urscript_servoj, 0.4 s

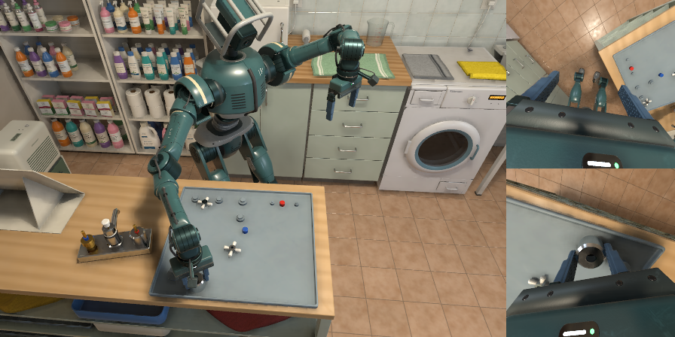R joints 69 52 -53 41 66 -93 0, 525 -567 897, 0 0 -100, -28 -96 0, 50. L joints 122 18 -96 69 -63 105 -127, 494 86 1191, 0 0 -100, 0 -100 0, 110. Torso joints 382. Base. Camera 1053 -779 1837, -56 48 -68, 66 75 -2
servoj([1.2074, 0.9120, -0.9246, 0.7082, 1.1591, -1.6293, -0.0033]) # right
rq_move(140) # right
servoj([2.1323, 0.3119, -1.6772, 1.2008, -1.0917, 1.8244, -2.2193]) # left
rq_move(0) # left
set_torso([0.382])
set_base([0.000, 0.000, 0.0000])

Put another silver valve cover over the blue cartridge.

servoj([1.2268, 0.9191, -0.9219, 0.7224, 1.1546, -1.6558, 0.0024]) # right
rq_move(175) # right
servoj([2.1326, 0.3134, -1.6769, 1.2029, -1.0915, 1.8240, -2.2187]) # left
